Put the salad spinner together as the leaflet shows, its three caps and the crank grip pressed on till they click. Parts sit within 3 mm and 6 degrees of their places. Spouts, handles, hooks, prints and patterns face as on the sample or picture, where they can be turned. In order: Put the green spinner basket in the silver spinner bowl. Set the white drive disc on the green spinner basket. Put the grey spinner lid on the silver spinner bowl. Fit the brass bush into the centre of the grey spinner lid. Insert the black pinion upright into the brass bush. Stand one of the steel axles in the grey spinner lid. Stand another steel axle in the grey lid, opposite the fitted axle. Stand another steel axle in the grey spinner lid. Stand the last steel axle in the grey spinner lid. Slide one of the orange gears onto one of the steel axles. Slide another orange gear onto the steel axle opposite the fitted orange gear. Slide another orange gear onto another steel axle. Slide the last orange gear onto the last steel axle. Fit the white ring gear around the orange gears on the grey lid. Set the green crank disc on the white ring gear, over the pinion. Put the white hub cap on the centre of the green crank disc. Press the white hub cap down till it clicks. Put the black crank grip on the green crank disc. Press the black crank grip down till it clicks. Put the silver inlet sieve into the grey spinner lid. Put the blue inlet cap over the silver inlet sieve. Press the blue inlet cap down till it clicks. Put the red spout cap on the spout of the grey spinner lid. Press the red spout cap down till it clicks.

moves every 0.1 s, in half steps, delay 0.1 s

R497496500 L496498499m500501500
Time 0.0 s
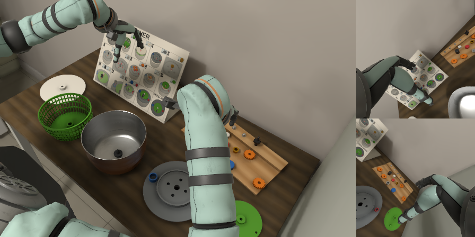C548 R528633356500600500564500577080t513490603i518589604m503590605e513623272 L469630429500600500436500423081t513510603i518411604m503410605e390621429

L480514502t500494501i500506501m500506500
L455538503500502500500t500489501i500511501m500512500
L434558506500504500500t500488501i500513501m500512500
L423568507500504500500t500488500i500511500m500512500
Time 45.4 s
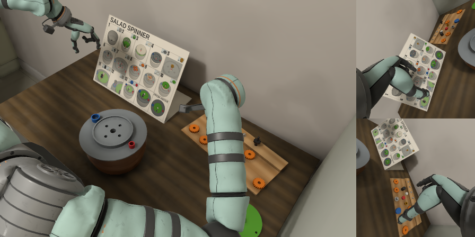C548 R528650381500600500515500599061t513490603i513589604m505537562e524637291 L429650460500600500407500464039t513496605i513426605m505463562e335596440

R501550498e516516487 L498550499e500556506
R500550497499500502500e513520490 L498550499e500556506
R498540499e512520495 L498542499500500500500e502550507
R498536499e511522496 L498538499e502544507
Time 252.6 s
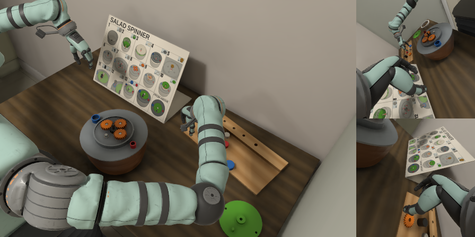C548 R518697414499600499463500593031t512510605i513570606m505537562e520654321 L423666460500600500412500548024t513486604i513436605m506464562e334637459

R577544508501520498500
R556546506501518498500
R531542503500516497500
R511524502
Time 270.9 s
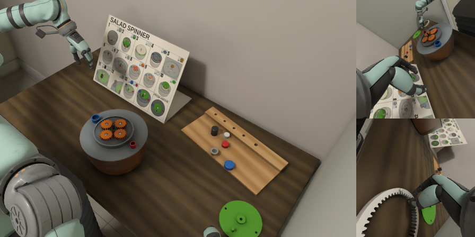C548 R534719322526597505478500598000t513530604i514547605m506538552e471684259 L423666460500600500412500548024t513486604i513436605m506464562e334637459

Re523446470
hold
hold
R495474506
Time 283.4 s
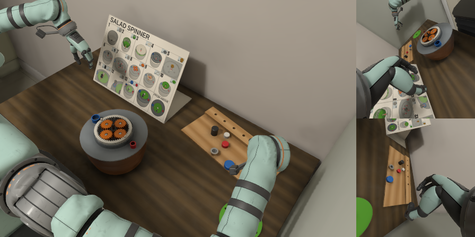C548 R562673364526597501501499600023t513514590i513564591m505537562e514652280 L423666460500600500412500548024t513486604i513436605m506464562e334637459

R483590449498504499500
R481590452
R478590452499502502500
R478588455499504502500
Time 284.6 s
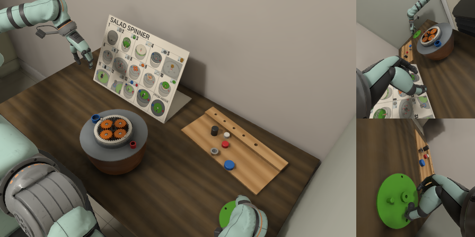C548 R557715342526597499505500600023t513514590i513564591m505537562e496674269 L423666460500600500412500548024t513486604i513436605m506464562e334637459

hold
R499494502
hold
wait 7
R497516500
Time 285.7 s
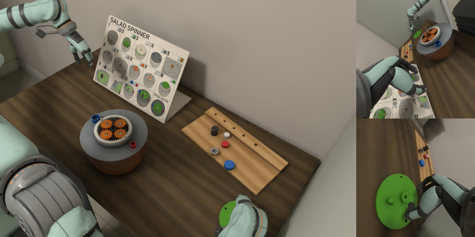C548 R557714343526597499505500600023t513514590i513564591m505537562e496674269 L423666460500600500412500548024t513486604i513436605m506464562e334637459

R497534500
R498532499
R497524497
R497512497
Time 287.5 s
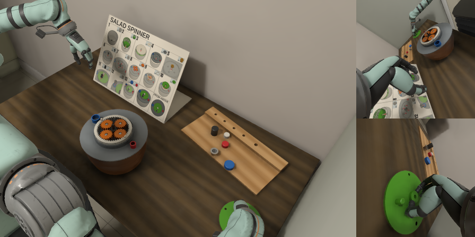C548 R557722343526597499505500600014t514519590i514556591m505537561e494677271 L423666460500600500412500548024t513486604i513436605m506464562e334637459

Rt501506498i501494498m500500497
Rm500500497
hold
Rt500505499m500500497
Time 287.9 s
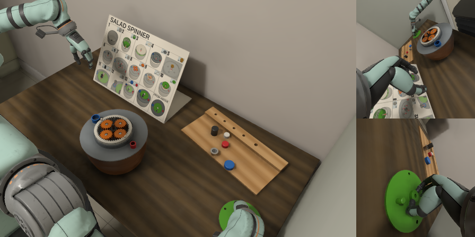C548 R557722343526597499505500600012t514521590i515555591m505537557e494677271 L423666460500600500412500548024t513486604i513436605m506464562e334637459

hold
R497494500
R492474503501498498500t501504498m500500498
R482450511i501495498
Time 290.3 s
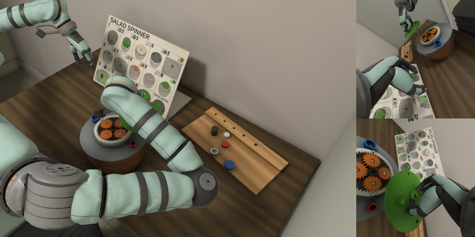C548 R479668401526596499502500600013t514522591i515556592m505538553e518654332 L423666460500600500412500548024t513486604i513436605m506464562e334636459

R413502512
R421534485
R443550475
R469548478500498503500
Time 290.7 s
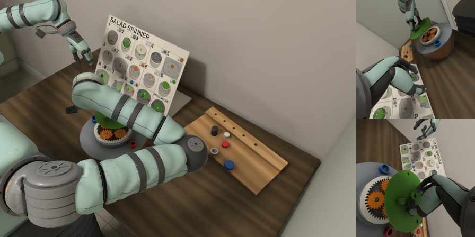C548 R460669405527596500501500600013t514522591i515556592m505538553e513647350 L423666460500600500412500548024t513486604i513436605m506464562e334637459

R486530488
R497508495t500502499i500496498e495522496
Rt500500499i500497499m500499501
Rm500499502
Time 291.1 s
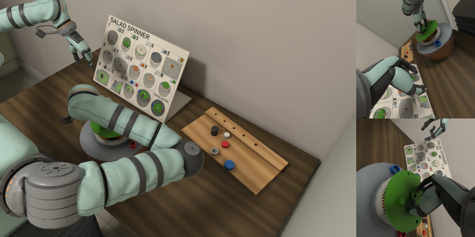C548 R456676402525597500500500600013t514521591i515556591m505538553e511653350 L423666460500600500412500548024t513486604i513436605m506464562e334637459

Rm500499503
hold
hold
R501498496
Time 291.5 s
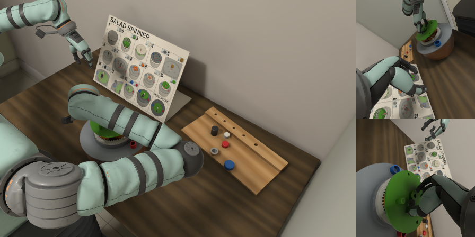C548 R456676402525597500500500600013t514521590i514556592m505537556e511653350 L423666460500600500412500548024t513486604i513436605m506464562e334637459

hold
hold
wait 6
R498498496
R498504496503504500500
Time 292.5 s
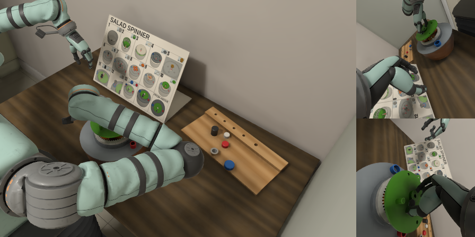C548 R456676402525597500500500600013t514521590i514556592m505537556e511654350 L423666460500600500412500548024t513486604i513436605m506464562e334637459

R501508496506506500500
R501508496
R500506497503502500500
R500506497
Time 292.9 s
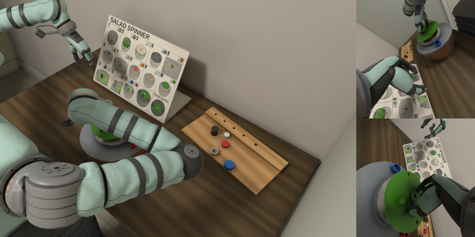C548 R456678402526597502503497600013t514521590i514556592m505537556e510655349 L423666460500600500412500548024t513486604i513436605m506464562e334637459

R500508497
R500508497
R500508497
R498508499
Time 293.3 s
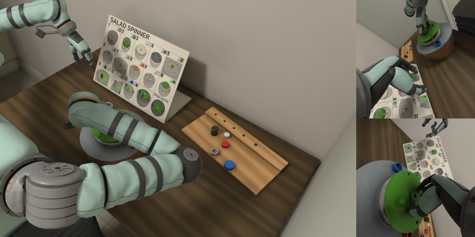C548 R456681402526597502504497600013t514521590i514556592m505537556e510658348 L423666460500600500412500548024t513486604i513436605m506464562e334637459

R497508497
R498506496
R500506497
R500508497
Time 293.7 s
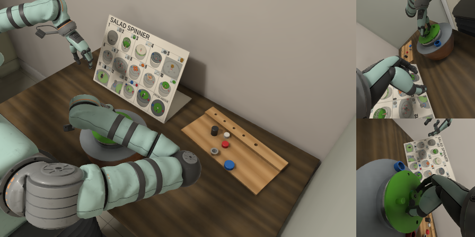C548 R456683402526597502504497600013t514521590i514556592m505537556e509660347 L423666460500600500412500548024t513486604i513436605m506464562e334637459

R500506497
hold
hold
hold
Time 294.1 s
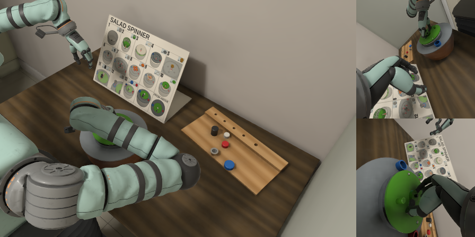C548 R456685402526597502504497600013t514521590i514556592m505537556e509661347 L423666460500600500412500548024t513486604i513436605m506464562e334637459

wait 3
R500496500
R499496502
R499496502500498500500
hold
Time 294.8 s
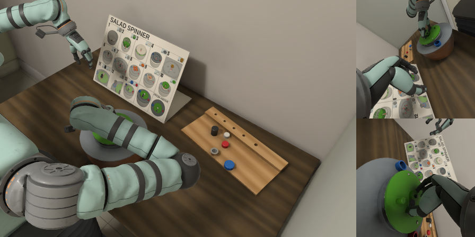C548 R456685402526597502504497600013t514521590i514556592m505537556e509661347 L423666460500600500412500548024t513486604i513436605m506464562e334637459

hold
Rt499501500i500498499m500500501
Rt500501500i500499500m500500501
Rt500499500i500501500m500500499
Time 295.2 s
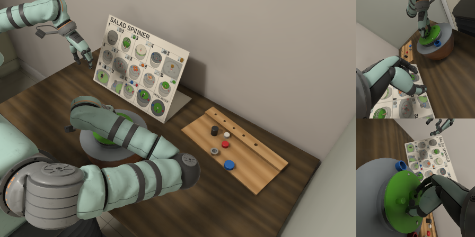C548 R456685403526597502503497600013t514520591i514556592m505537557e509661347 L423666460500600500412500548024t513486604i513436605m506464562e334637459

Rt500498500i500501500m500500499
Rt500497500i500502500
Rt500497500i500503500
hold
hold
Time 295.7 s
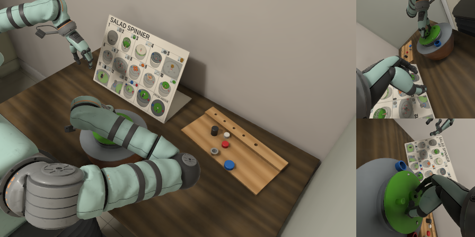C548 R456685403526597502503497600018t514517591i514559592m505537556e509661347 L423666460500600500412500548024t513486604i513436605m506464562e334637459

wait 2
R500484497i500502500m500500501
R500470497
R498466496t500501500m500500503
R498468496m500500504
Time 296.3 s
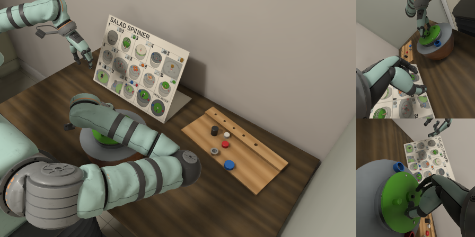C548 R456682403525597503503497600020t514517591i514561592m505537557e510659348 L423666460500600500412500548024t513486604i513436605m506464562e334637459

R500480497m500500504
Rm500500503
Rm500500502
hold
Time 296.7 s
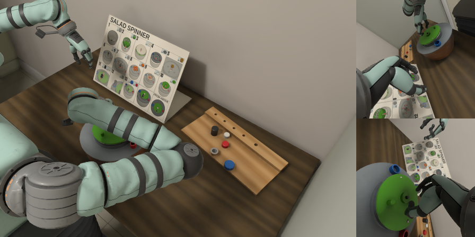C548 R456678403526597502503497600019t514517591i514562592m505537562e510654350 L423666460500600500412500548024t513486604i513436605m506464562e334637459

hold
Rt500498503i499503504
Rt500491510i498511511
Rt500481513i498521512
Rt500477509i500522506
Rt499482503i501514501
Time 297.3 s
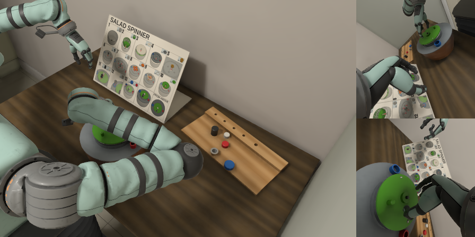C548 R456678403526597502503497600034t514508601i512574603m505537562e510655350 L423666460500600500412500548024t513486604i513436605m506464562e334637459

Ri501506499
Rt499496499
hold
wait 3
R529488503500498500500t500510501i500489502e509514474
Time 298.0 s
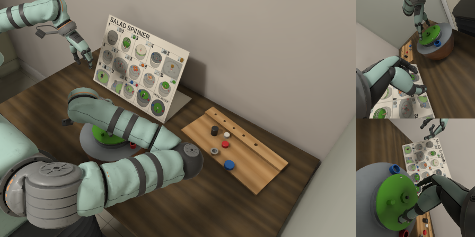C548 R456678403526597502503497600060t513490603i513589604m505537562e510655350 L423666460500600500412500548024t513486604i513436605m506464562e334637459

R560482510500496500500t500516501i500483502
R585484515500496500500t500515501i500484501
R599488517500494500500t500513500i500488500
R603496518501494498500t500513500i500489500
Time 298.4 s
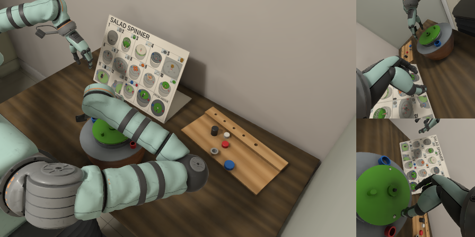C548 R464676405525597502501497600042t513501604i513576606m505537562e514657340 L423666460500600500412500548024t513486604i513436605m506464562e334637459

R603506518500494497500t500508500i500494500
R601518518500492497500t500501500i500499500e502524446
R598526518501492498500t500502500i500498500e495528456
R596534517501494498500t500505499i500492499e495524466
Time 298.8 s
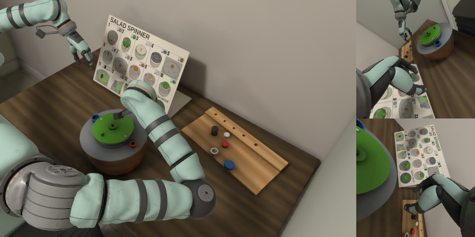C548 R490677410525597503495498600024t513514605i513565605m505537562e517661326 L423666460500600500412500548024t513486604i513436605m506464562e334637459

R596540517500494497500t501516497i502482496m500500498e494520479
R593542517498494499500t499500500i500499500m500500501
R592542518498494499500t499497501i499506501m500500501
R592540518501494498500
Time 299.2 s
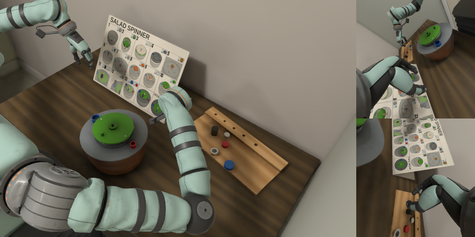C548 R512686414525597504490499600010t513523603i514553604m505537561e516665320 L423666460500600500412500548024t513486604i513436605m506464562e334637459

R591542517501494498500
R591542517500492497500t500499500
R592542518500492497500
R591540520500494497500
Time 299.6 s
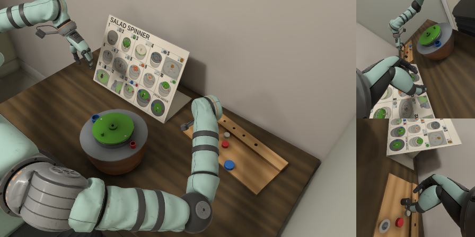C548 R531695418525597505486499599020t512517605i513562605m505537563e515666323 L423666460500600500412500548024t513486604i513436605m506464562e334637459

R587542519498494499500
R562544514498494499500
R535544509500496497500
R515526505
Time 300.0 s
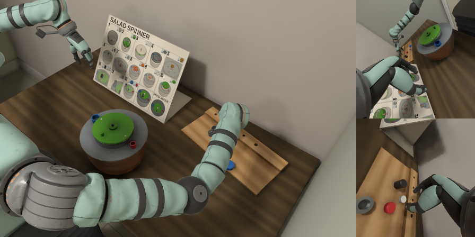C548 R552706422524597505481500598020t512517604i513562605m505537563e513665333 L423666460500600500412500548024t513486604i513436605m506464562e334637459

hold
hold
hold
hold
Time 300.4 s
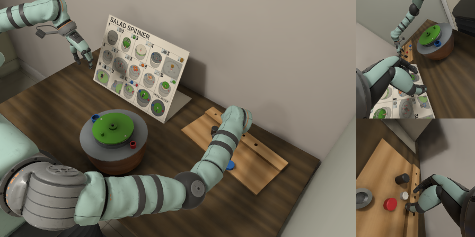C548 R554710423526597505480500598020t512517604i513562605m505537563e512665336 L423666460500600500412500548024t513486604i513436605m506464562e334637459

R497496500
R496496502
hold
hold
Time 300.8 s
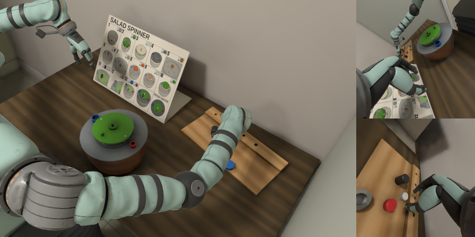C548 R554710423526597505480500598020t512517604i513562605m505537563e512665336 L423666460500600500412500548024t513486604i513436605m506464562e334637459

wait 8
R498496496
hold
hold
hold
R498514506
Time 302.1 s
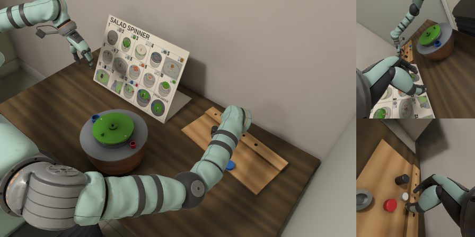C548 R554710423526597505480500598020t512517604i513562605m505537563e512665336 L423666460500600500412500548024t513486604i513436605m506464562e334637459

R497530510
R496530507
R497524500
R497512497
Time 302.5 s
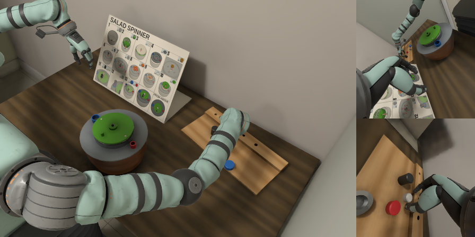C548 R554714424525597505480500598020t512517604i513562605m505537563e510667339 L423666460500600500412500548024t513486604i513436605m506464562e334637459

hold
hold
Rt500503500i500497500
Rt500505500i500495500
Rt500505500i500495500
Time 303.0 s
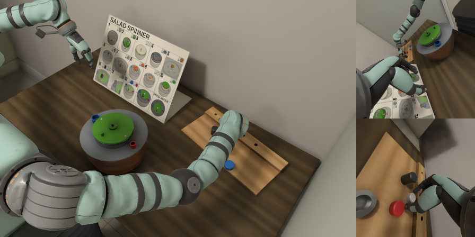C548 R554717425526597505480500598019t512517604i513562605m505537563e510667339 L423666460500600500412500548024t513486604i513436605m506464562e334637459

Rt500505500i500495500
Rt500504500i500495500
Rt500504500i500495500
Rt500501499i500498499
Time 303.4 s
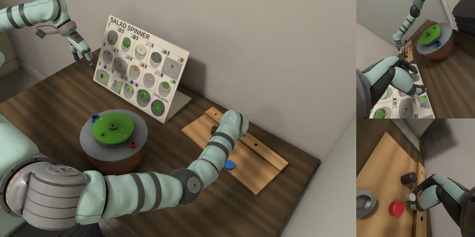C548 R554717425526597505480500598011t513523605i513556606m505537563e510667339 L423666460500600500412500548024t513486604i513436605m506464562e334637459

Rt501505498i501494498m500500499
Rt501510497i501491497m500500497
Rt501511497i501490497
Rm500500497
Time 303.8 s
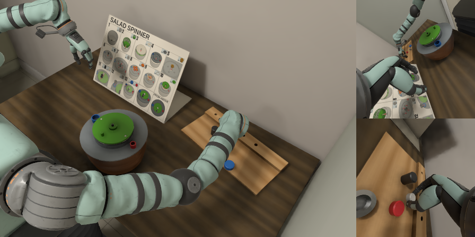C548 R554717425526597505480500598010t513523604i513555605m505537561e510667339 L423666460500600500412500548024t513486604i513436605m506464562e334637459

Rm500500497
hold
Rm500500497
hold
R497492497500498500500
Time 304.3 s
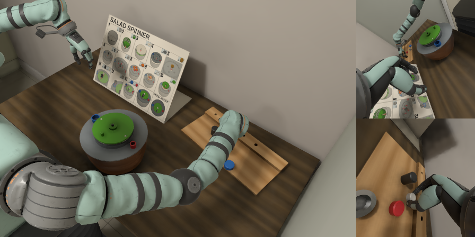C548 R554717425526597505480500598009t513524604i513554605m505537557e510667339 L423666460500600500412500548024t513486604i513436605m506464562e334637459

R493472496500494500500m500500498
R484448494500490500500
R455438488502484501500
R428436480500478500500m500501498
